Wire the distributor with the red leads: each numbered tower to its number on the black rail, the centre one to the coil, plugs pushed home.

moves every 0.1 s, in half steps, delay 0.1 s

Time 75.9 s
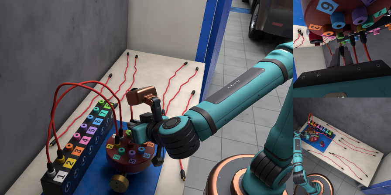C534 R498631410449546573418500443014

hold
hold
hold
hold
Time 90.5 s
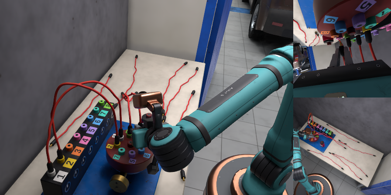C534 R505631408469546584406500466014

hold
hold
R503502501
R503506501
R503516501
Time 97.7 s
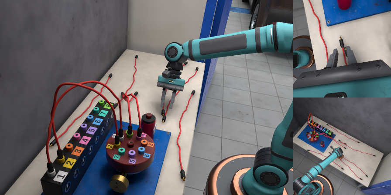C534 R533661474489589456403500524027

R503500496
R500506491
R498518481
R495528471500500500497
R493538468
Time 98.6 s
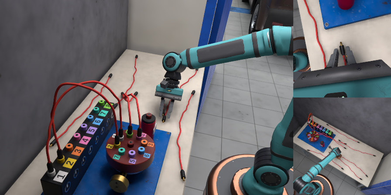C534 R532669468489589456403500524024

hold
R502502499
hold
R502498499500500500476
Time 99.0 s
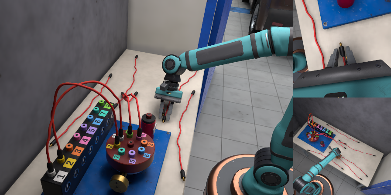C534 R532671468489589456403500524024

R502498499
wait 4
R502496499
R503492496502498499500
R503480492508496498500
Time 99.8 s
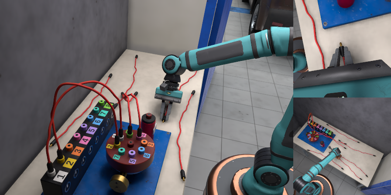C534 R532671468489589456403500524014

R503466483514494498500
R504454467524492495500
R506446453531488494500
R505446437537486493500
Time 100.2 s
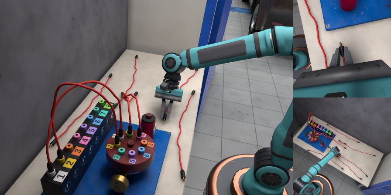C534 R532667465492592462402500521014

R507452430541484494500
R504456425544484494500
R503460423544482494500
R503462423545482496500
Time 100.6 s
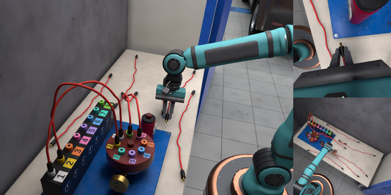C534 R533659455498599484401500513014

R501462424543482497500
R499462425544484499500
R499462425544484499500
R496462427545482501500
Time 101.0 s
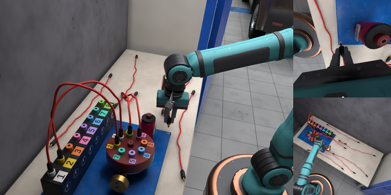C534 R533653442500599510400500503014

R496462427545482501500
R495462429544482503500
R493462430544484503500
R491462431545484505500
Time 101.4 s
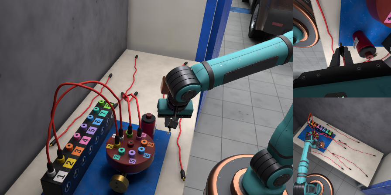C534 R532647429497593536400500492014

R488462433545484505500
R484462434544482508500
R481460438544482508500
R478460440543482511500
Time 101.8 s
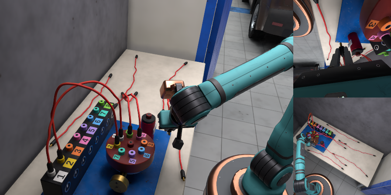C534 R530641418490581558401500483014

R470462441543484511500
R458464445543484511500
R447468450541484511500
R436474460535486512500
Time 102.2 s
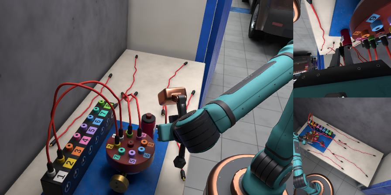C534 R525634408479563575404500473014

R430482469528488511500
R436492482519492507500
R446496490511496504500
R468498498505498502500
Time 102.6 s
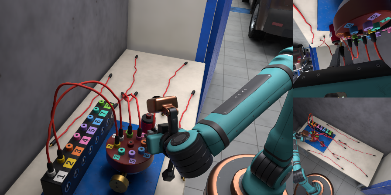C534 R514631401470548583406500466014

R483498502
hold
hold
hold
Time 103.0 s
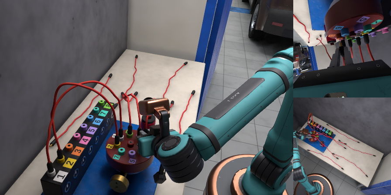C534 R509632401469545584406500465014

hold
hold
hold
R502498504
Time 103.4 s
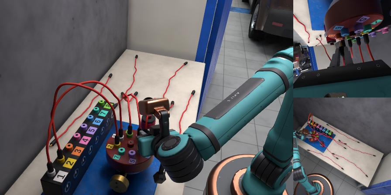C534 R509632401469546584406500465014

hold
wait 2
R504500503
R504506503
R504514503
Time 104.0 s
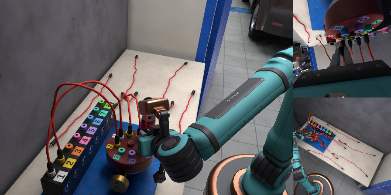C534 R509632401469546584406500465014

R503522501
R503524501
R502524504
R502526504496500497500
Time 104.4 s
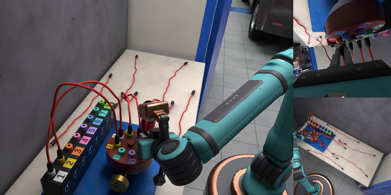C534 R509635401469545584406500465014

R501528506494500496500
R502528508492500497500
R502524508492500497500
hold
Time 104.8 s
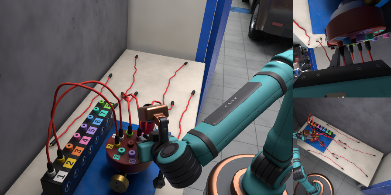C534 R509637401468546583406499465014

R502524508493502495500
hold
hold
R503510505498502496500
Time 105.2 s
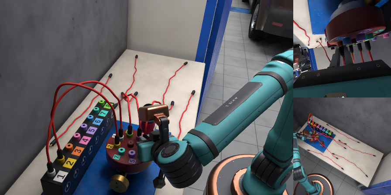C534 R509637401468546583406499465014

R503498501502502499500
R503496501
R504496503502500499500
hold
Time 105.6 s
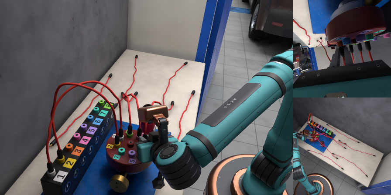C534 R509637401469545584406500466014

hold
hold
R504496503500500500510
R504496503500500500507
hold
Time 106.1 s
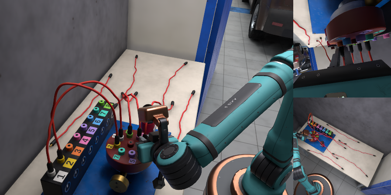C534 R509637401469545584406500465015

hold
R502496499
R504496498
R509492491500502500500
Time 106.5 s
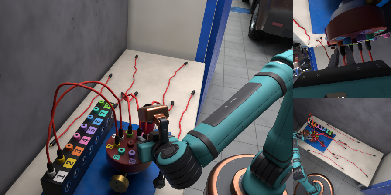C534 R509637401469545584406500465021

R520490482498502501500
R538488482496504500500
R559488489493506499500
R578492516492508497500
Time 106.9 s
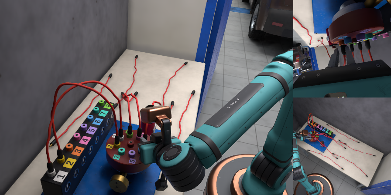C534 R511636399470546584406500466021

R589498546489510496500
R588504577487512495500
R583508600485514496500
R577510614485514496503
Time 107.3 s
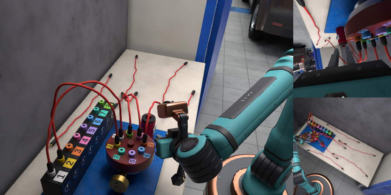C534 R525636404475551582404500471021

R569510620485514496500
R561508624485514496500
R556506626485516496500
R551504629485516496500
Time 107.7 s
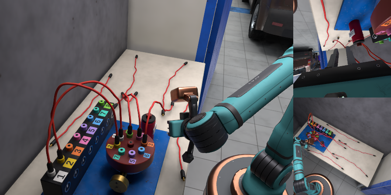C534 R536638423482558579402500479024

R545502631486518498500
R537504633486518498500
R531504634486518498500
R525506635487520500503
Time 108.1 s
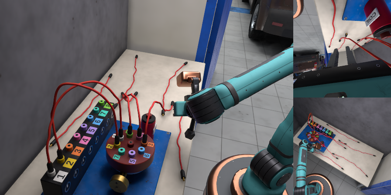C534 R544639445491566575401500488024

R517508634487520500500
R509512633487522502500
R500520633489522501500
R491532629492522502500
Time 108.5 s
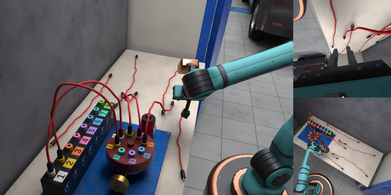C534 R547641468500572569400500500027

R485546621494522501500
R482556606496520500500
R484562587498516501500
R488562563500510500500
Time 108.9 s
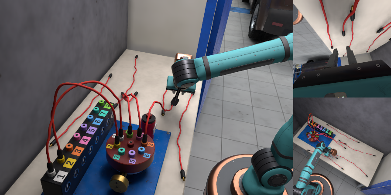C534 R545648488509576565401500513027

R491552542
R496538524500502500500
R499522512
R501510506
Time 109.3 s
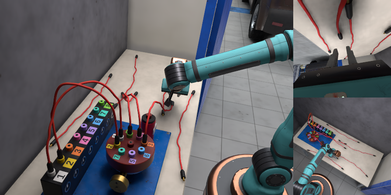C534 R543658497512576564402500517027

hold
R500500500
hold
hold
hold
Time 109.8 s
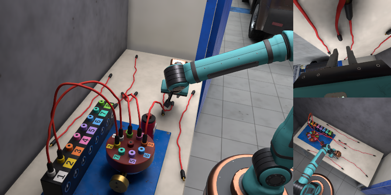C534 R543659498512576564402500518027

hold
R501498497
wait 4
R502502499
R502508499503502501500
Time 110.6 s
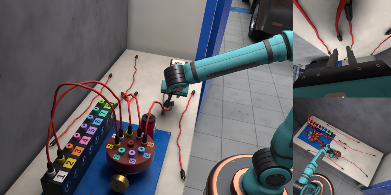C534 R543659497512576564402500518027

R503520501
R503534501504502500497
R503542501504500498497
R502544499504500498500
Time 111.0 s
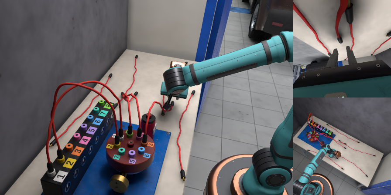C534 R543662497512575565402500519024

R502536499
R502528499
R502516499
hold
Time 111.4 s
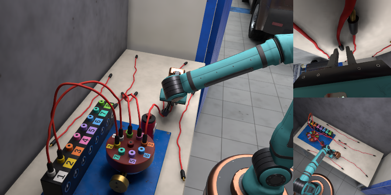C534 R543669497513574566402500519024

hold
hold
R502498499500500500476
hold
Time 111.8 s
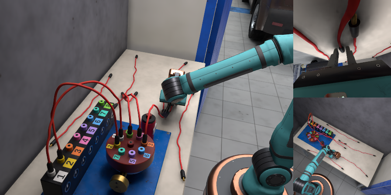C534 R543670497513574566402500519024

hold
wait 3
R500494500
R500490500498500501500
R495476498496498502500
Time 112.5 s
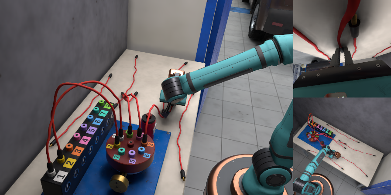C534 R543670497513574566402500519014

R489458496492496502500
R473436491488492503500
R457420485481488502500
R437410475478486504500
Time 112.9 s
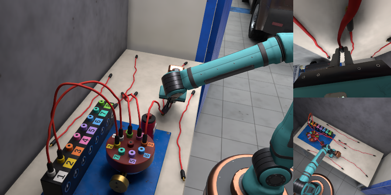C534 R541665497511577563401500517014

R424406466473484504500
R413410457469482504500
R408414451466482503500
R403422445465482501500
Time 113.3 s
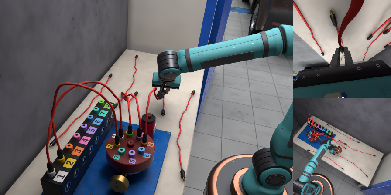C534 R529650492504585552400500508014

R402428438465484501500
R402436434463486502500
R404442429462486500500
R405448422462488498500
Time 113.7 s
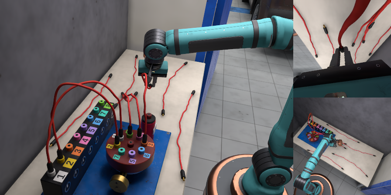C534 R513638482500594534400501498014

R405452417462488498500
R407458412459490498500
R408462409459490498500
R412468405458490496500
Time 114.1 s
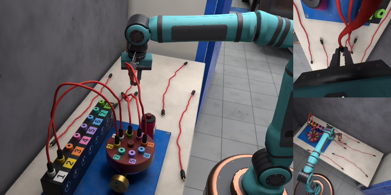C534 R497629468499599512400500491014

R413472402458492496500
R418478398455494495500
R420482394455494495500
R423486390455494495500
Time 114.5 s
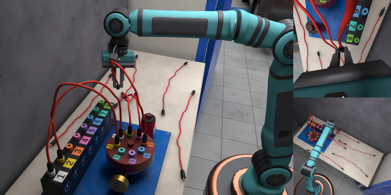C534 R482625452502599489401500486014

R427490389455494495500
R429496385454496493500
R433500384455496490500
R438506381455496490500
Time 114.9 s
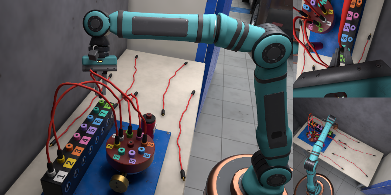C534 R469623434506593464402500482014

R443510381456496492500
R449518380456496492500
R455522382458496491500
R465528390464496490500
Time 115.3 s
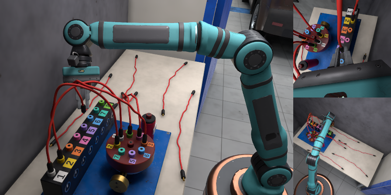C534 R458624414512581443402500479014

R475530401471498494500
R487528422479500497500
R495524443486500498500
R500516467
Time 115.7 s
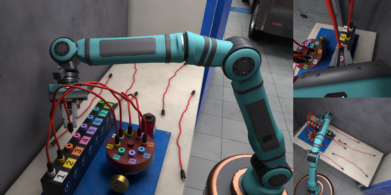C534 R453629397516569429403500477014

R501508484
R502502495499500498500
hold
hold
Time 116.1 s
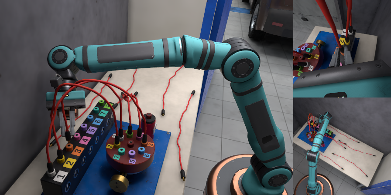C534 R452632392517566427403500477014

R503498501
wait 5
R504496503
hold
hold
R503500501
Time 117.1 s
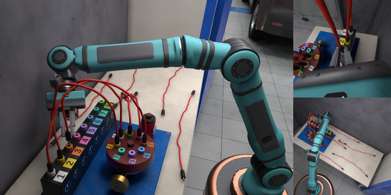C534 R453632392517566427403500477014

R501506502
R501514502
R501520502
R503522501
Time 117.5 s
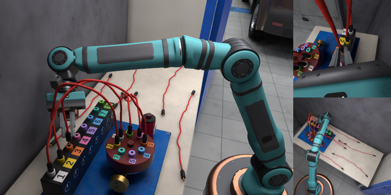C534 R453633392517566427403500477014

R502520499
R504520498503500501500
R504524498505500502500
R504530498507500501500
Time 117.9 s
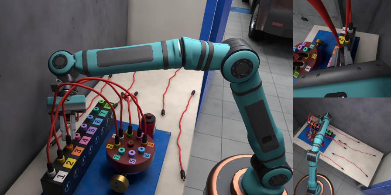C534 R452636392517566427403499477014

R505528497509500500500
R505526496
R505526496
hold
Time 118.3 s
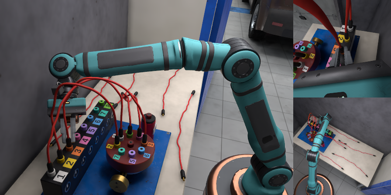C534 R452638392516567428402499478014

hold
R503510501504498498500
R502498504499498498500
R502494504497498499500
hold
